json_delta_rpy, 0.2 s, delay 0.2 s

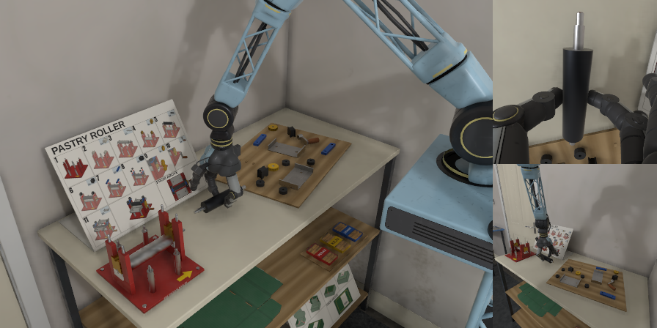R 661 163 911, 3 -1 -100, 98 -19 4, 27, tips 0 -26 175, 30 99 175, 0 24 177, -30 100 175. Camera -66 1014 1707, 51 -68 -52, -80 -60 -1

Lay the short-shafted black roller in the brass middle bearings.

{"arm": {"position": {"x": 3.5, "y": 7.1, "z": 7.5}, "rotation": {"roll": 0.0, "pitch": 0.0, "yaw": 4.6}, "grip": 0.08, "index": {"index_x": 0.0, "index_y": -1.7, "index_z": 0.5}}}
